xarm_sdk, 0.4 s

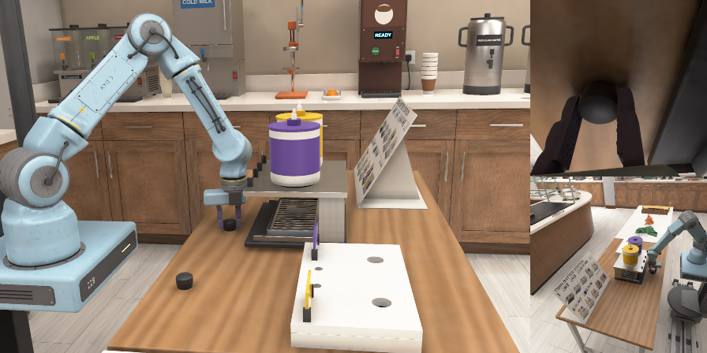R 431 261 19, 0 0 -100, 97 24 0, 33. Base. Camera 693 -954 477, -14 95 -26, 99 14 -3
arm.set_servo_cartesian([430.8, 261.4, 19.3, 179.9, 0.2, 103.8])
arm.set_gripper_position(390)
base.move(0.0, 0.0, 0.0)

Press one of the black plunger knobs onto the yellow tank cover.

arm.set_servo_cartesian([431.2, 261.4, 33.3, 179.9, 0.2, 103.0])
arm.set_gripper_position(0)
base.move(0.0, 0.2, 0.0)
